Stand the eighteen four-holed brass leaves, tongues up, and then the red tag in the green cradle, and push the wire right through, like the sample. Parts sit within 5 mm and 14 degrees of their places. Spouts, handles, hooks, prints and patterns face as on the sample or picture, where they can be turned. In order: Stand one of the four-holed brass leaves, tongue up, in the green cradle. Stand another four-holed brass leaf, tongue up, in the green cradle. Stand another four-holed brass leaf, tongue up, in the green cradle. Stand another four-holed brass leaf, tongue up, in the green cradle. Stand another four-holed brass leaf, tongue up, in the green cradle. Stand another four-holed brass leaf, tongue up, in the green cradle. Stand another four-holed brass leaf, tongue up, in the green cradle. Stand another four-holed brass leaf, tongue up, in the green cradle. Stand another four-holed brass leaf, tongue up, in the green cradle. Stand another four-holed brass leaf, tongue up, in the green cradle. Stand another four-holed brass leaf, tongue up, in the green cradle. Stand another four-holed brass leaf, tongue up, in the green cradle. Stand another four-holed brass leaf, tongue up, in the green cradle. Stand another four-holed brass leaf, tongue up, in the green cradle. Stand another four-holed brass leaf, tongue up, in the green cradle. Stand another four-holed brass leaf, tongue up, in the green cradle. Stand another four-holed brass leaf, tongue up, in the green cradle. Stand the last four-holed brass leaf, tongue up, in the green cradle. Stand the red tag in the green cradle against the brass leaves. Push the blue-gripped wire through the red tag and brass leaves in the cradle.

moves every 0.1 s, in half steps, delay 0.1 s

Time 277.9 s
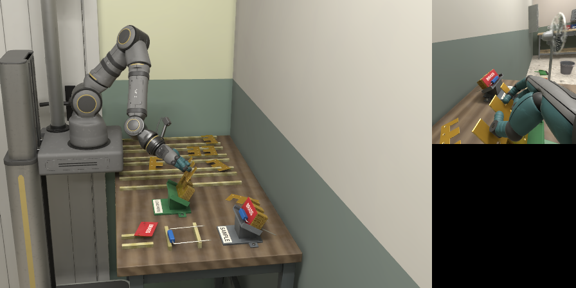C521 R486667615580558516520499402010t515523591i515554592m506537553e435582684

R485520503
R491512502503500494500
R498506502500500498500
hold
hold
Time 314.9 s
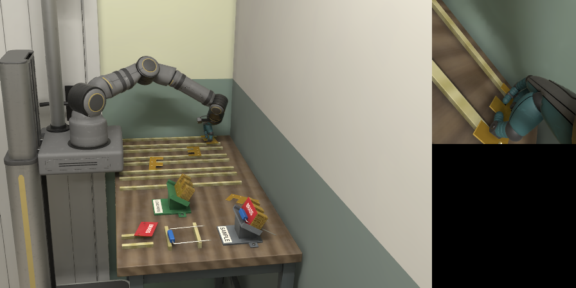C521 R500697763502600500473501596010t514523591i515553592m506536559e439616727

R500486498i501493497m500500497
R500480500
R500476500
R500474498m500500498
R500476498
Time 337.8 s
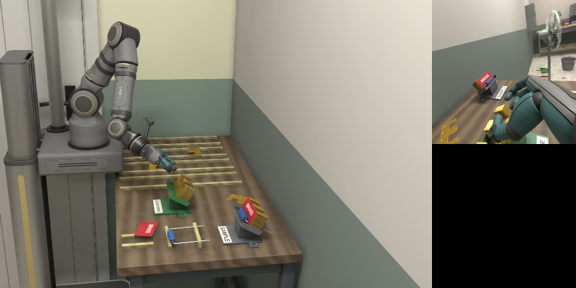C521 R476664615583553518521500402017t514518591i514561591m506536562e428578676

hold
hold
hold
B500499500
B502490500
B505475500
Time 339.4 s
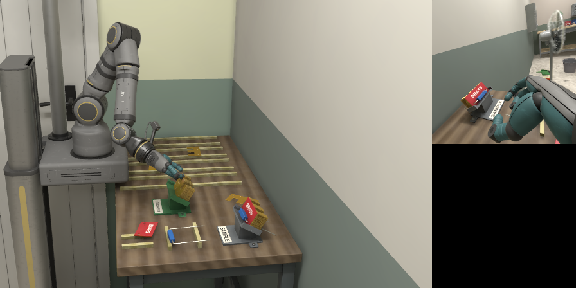C521 R483661594583553518521500402017t514518591i514561591m506536562e432576656

hold
R504500501500498502500t500496500i500503500
R511500504498494502500t498491500i499509500
R528502512493482507500t499490502i499509502
R547504521486468510500
R569510534479450516500t500497501
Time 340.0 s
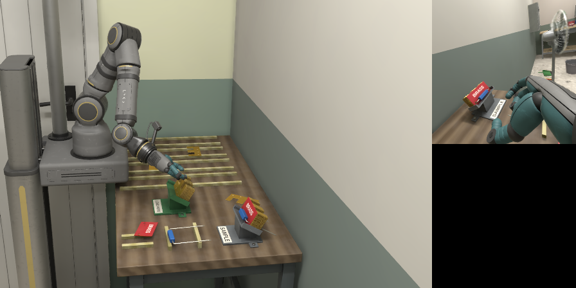C521 R485662595581554520525499403028t512511591i513568592m506536562e432576656

R587516547472436519500i500501500
R592526560467424522500e556538507
R591532568465418522500e560544507
R583540575467414522500e560548507
R575544576468414518500e554550504
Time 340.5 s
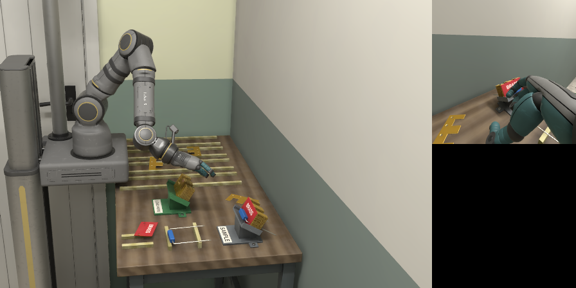C521 R502666606557572541568488428033t513508592i513571593m506536562e442582657

R565548576468414516500e552554504
R555550574467412512500e550556504
R548550570468412510500
R541552565468412506500
R536552558469412502500
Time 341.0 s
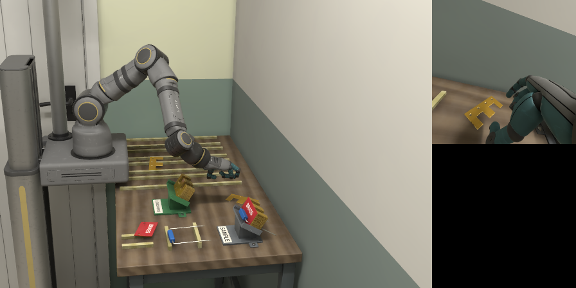C521 R514678623516588545599487490033t513508592i513571593m506536562e454594658

R533550549470412498500
R531546539468412496500
R533544529467412492500
R534542513468416486500
R537540499469422482500
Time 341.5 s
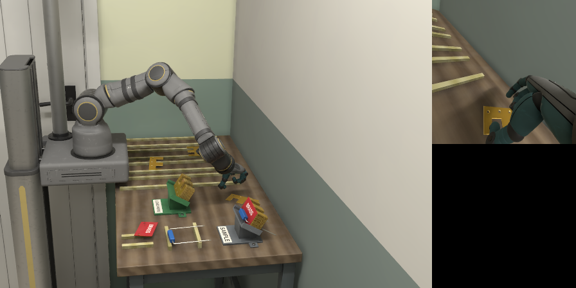C521 R521689633492597523582493557033t513508592i513571593m506536562e462608657

R533534486473438481500
R530526481477452483500
R519516483484470489500
R512508490491484492500
R505502495
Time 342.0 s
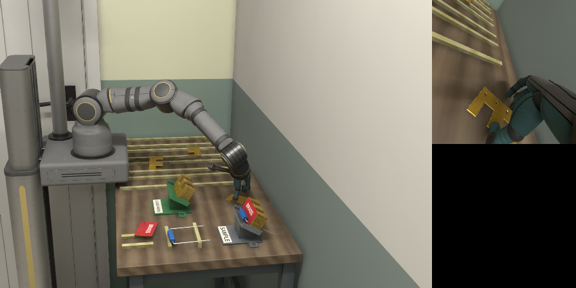C521 R528696630498600501546500589033t513508592i513571593m506536562e465620652

R502498498498498498500
hold
R500498500
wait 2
R500502500
R500508500
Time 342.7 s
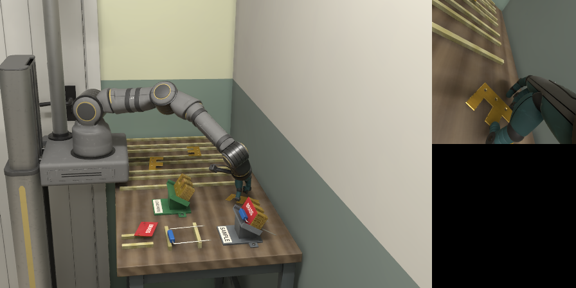C521 R529697629500600499544501590033t513508592i513571593m506536562e465621652

R498512500
R498516500
R498514500
R500512500
R500508500
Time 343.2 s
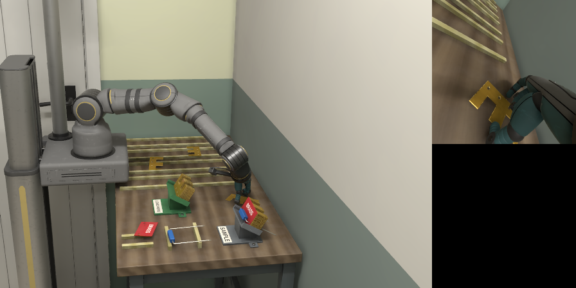C521 R529699629500600499544501590033t513508592i513571593m506536562e465622652

hold
hold
Rt500503498i500497499
Rt500505498i500495499
Rt501505499
Rt500498500i500495500
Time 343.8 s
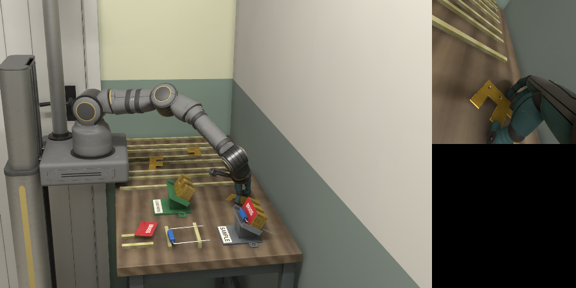C521 R529700630500600499544501590029t513511591i513569591m506536562e465622652

Rt500502500i500498500
Rt500505499i500496499m500500498
Rm500500497
Rt500506499
Ri501495499m500500497
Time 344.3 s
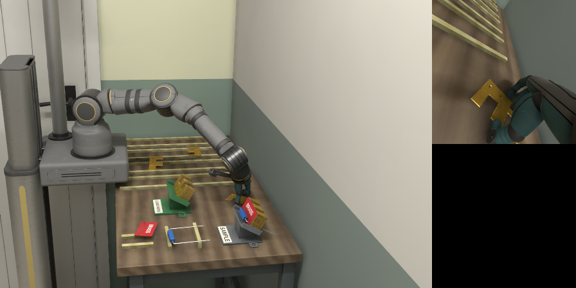C521 R529700629500600499544501590028t513512591i513569591m506536559e465623652

Ri501493499
Rt501506499m500500497
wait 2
R500500500t500507499i501492499m500500498
R500496500
R500492500
R500488500m500501498
R500482500
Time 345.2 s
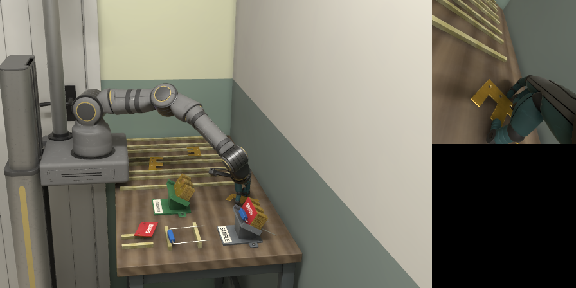C521 R529699629500600499544501590028t513512591i513569591m506536554e465622652

R500480500
R500478500
R500478500
R500482500
R500486500
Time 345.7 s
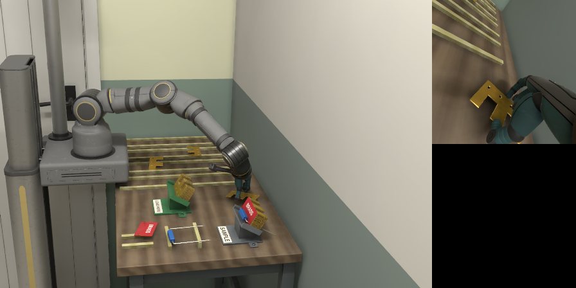C521 R529695629500600499544501590028t513512591i513569591m506537553e465620652

hold
hold
hold
R500498500500502500500
R498496500500504500500
R498494502500510500500
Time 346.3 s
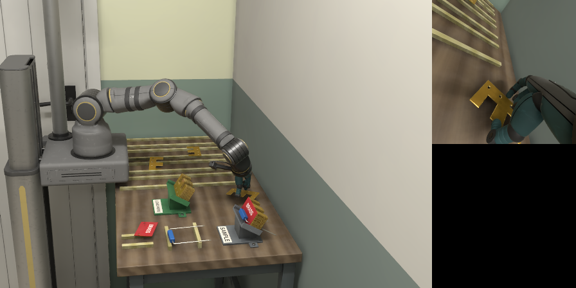C521 R529694629500600499544501590028t513512591i513569591m506537553e465619652

R495490503500518500500
R493486505500528500500
R491482506500536500500
R486480508500540498500e487456544
R486480508500544498500
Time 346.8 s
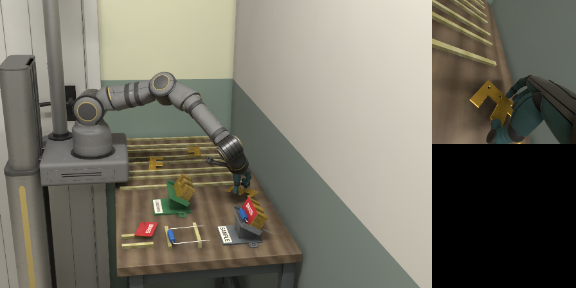C521 R528692630500600499557501582028t513512591i513569591m506537553e464613657

R486480508500546498500
R486482508500546500500
R486486508500546500500
R486490508500544498500
R486494508500546498500
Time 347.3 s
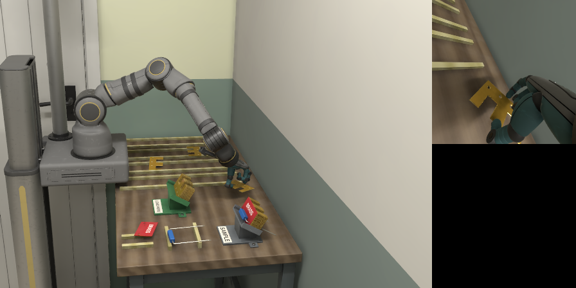C521 R525688632501600499582500557028t513512591i513569591m506537553e460604666

R487496506500546498500
R488498508502546500500
R488498508502544498500
R488498508502544498500
R486498508500546498500
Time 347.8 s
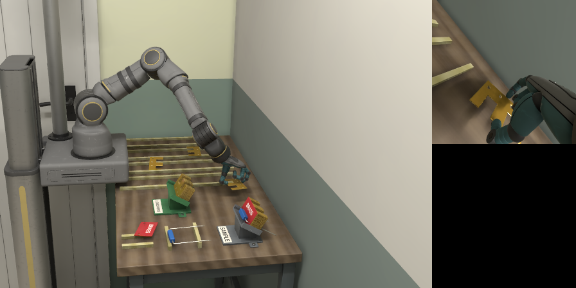C521 R522687634502600500597498526028t513512591i513569591m506537553e455597674

R486498508500546500500
R486498508502546500500e479486535
R487498506502546498500
R489500506502546498500
R488500508502546498500
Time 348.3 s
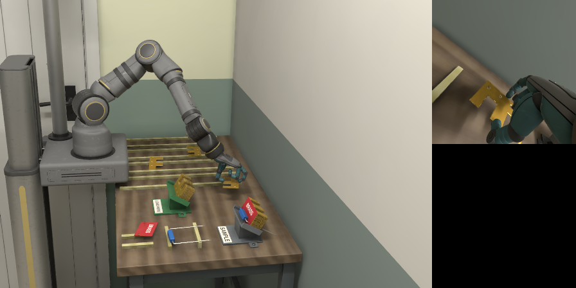C521 R519687635503600501599497490028t513512591i513569591m506537553e450593680

R488500508502546498500
R486502508500546498500
R486504508500546498500
R486508508502544498500
R487512506502544498500
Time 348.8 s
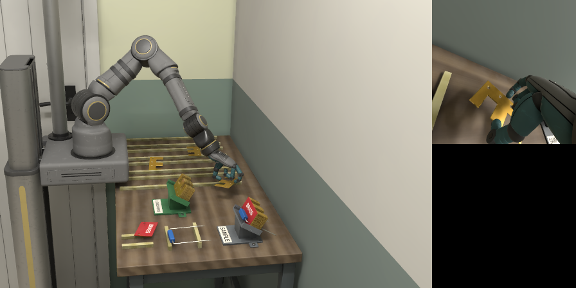C521 R516687637505600500590496456028t513512591i513569591m506537553e445590685

R489514506502546498500
R489516506502546500500e498482459
R488518508504546499500e502486458
R486520508504544499500e508496471
R488520508502544498500e510504488
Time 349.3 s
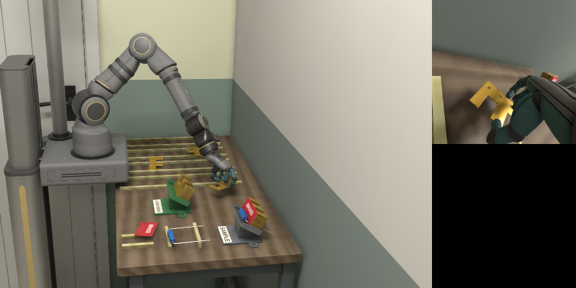C521 R513690639506600501569497428028t513512591i513569591m506537553e444587680

R489518506502542500500e513510496
R491516504502536500500e511510498
R491514504502528500500
R495508503502518500500
hold
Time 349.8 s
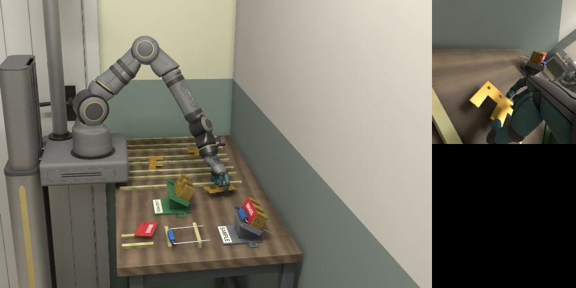C521 R511695640507600501544498410028t513512591i513569591m506537553e446588678

hold
hold
R500504500500500498500
R500508500
R498514500503500496500
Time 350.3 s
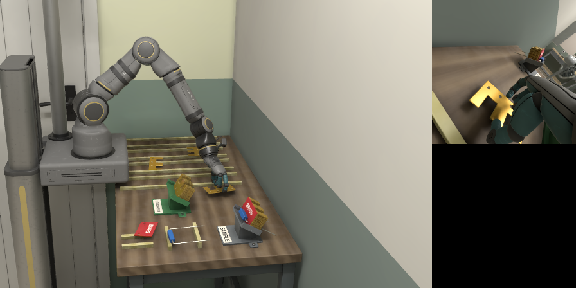C521 R511695640507600501541498409028t513512591i513569591m506537553e447589678

R498516498503500494500
R500514498
R500512498501498496500
R500510498
R500508500t500506499i500494499
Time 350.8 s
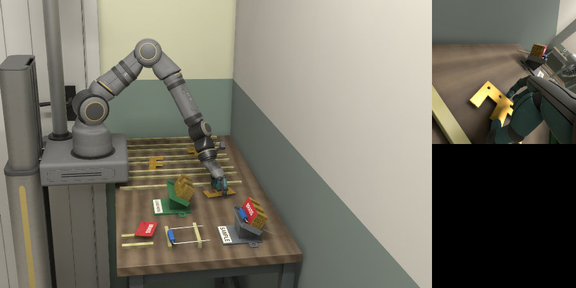C521 R511698640510599503541498409028t513512591i513569591m506537553e448591681

Rt500502500i500498500
Rt500499500i500501500
Ri500501500
Rt499497501i500502502
Rt500496502i500503503
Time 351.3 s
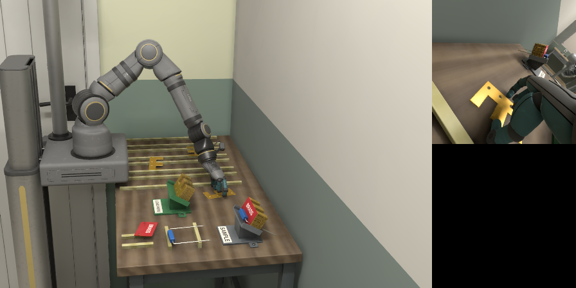C521 R511699640510599503541498409029t513512591i513569592m506537553e448592682

Rt500496502i500502502
Rt500496502
Rt500496501
R500502500t500496501
Rt500495501
hold
Rt500496501
